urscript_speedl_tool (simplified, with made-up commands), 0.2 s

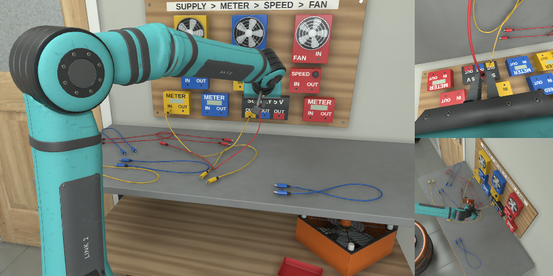R 169 308 1067, 6 65 75, -100 -1 9, 11. Camera 499, -1 37 93, 100 2 0

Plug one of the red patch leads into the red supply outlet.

speedl(in_tool([-0.011, -0.137, 0.233, 0.20, 0.02, 0.17]), a=5)
rq_move(255)
